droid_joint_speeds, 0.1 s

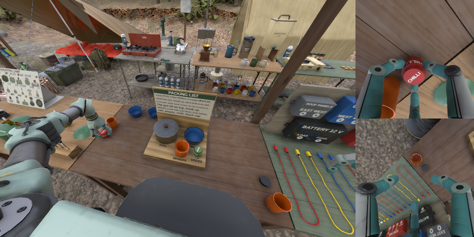R joints 144 -9 121 126 32 59 57, 312 -409 347, 0 0 -100, 94 34 0, 77, tips 0 -47 147, 41 24 146, -40 23 146. L joints 59 59 -74 46 -119 85 121, 477 614 30, 0 1 -100, -94 34 0, 44, tips 0 29 147, 27 -16 146, -27 -16 146. Torso joints 415. Base. Head 13 45. Camera 105 20 672, 69 15 -71, 22 -98 0

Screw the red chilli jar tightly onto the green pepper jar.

[0.00, 0.00, 0.00, 0.00, 0.00, 0.00, 0.00, 0.45, 0.000, 0.000, 0.000, 0.000, 0.000, 0.000, 0.000, 0.000, 0.000, 0.04, 0.06, -0.02, 0.11, -0.03, 0.06, 0.03, 0.79, 0.000, 0.000, 0.000, 0.000, 0.000, 0.000, 0.000, 0.000, 0.000, 0.000, 0.000, 0.000, 0.00, 0.00, 0.00]
